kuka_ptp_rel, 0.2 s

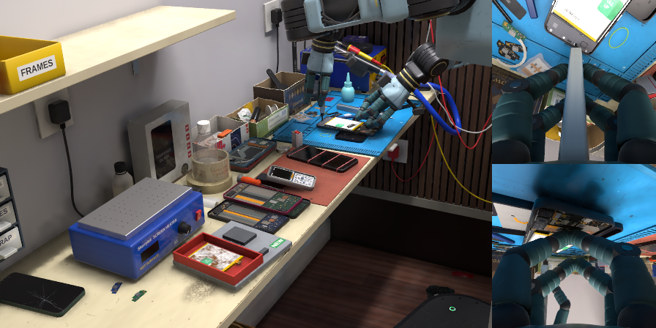R joints 18 44 -70 123 4 -49 -49, 378 -23 41, 54 47 -70, -66 75 0, 0, tips 17 -8 128, 19 1 126, -19 6 130, -19 -4 129. L joints 74 10 -94 74 -113 82 -159, 512 20 84, 14 11 -98, -69 72 -2, 7, tips 19 13 131, 19 -10 131, -19 -2 128, -19 8 131. Torso joints 691. Base. Camera -528 1255 645, 66 -62 -42, -70 -71 -5

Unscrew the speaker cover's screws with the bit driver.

R: PTP_REL {A1 0.05, A2 -0.01, A3 0.00, A4 -0.07, A5 0.10, A6 0.03, A7 -0.03}
R: GRIP(0.2)
L: PTP_REL {A1 -0.33, A2 -0.25, A3 -0.23, A4 -0.66, A5 -0.15, A6 -0.47, A7 -0.23}
L: GRIP(0.0)
